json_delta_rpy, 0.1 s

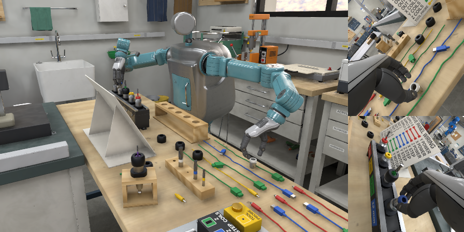R 466 -128 170, 0 0 -100, 71 70 0, 17, tips 15 32 124, 24 63 125, 6 63 125. L 279 718 57, 0 0 -100, -96 26 0, 32, tips 15 -23 125, 23 -70 125, 6 -71 125. Base. Camera 971 1354 521, -47 -82 -34, -87 50 0

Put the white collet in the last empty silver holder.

{"right": {"position": {"x": 0.0, "y": 0.1, "z": -4.3}, "grip": 0.02}, "left": {"position": {"x": 0.0, "y": 0.2, "z": -6.5}, "grip": 0.27, "thumb": {"thumb_x": 0.0, "thumb_y": -3.4, "thumb_z": -1.0}}}
